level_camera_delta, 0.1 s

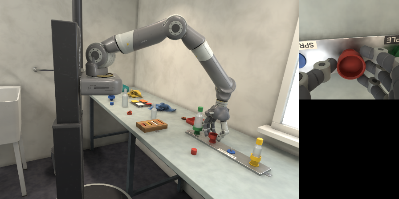R 393 424 957, -3 100 5, -44 -6 90, 51, tips 0 -35 176, 30 28 177, 0 39 179, -30 28 177. Base. Camera 482, 2 25 97, 100 -7 0

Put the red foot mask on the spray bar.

R500498500500500500511t500492500i500510501m500506500r500510501
